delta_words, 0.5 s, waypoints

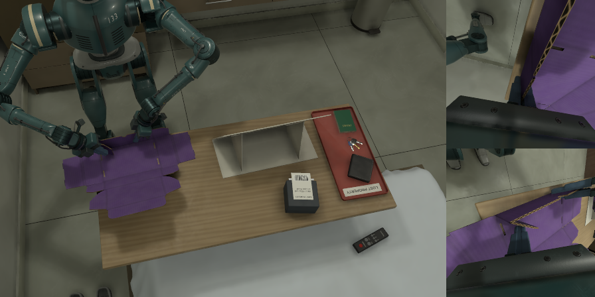R -430 1438 807, 53 84 14, 81 -55 22, 0. L -313 1448 883, -40 91 -14, 28 -2 -96, 3. Base. Camera 2283, 3 86 50, 100 -4 0

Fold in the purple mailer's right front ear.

R right 5 away 18 tipaway 0 L left 1 tipaway 0 close 3 B500500500
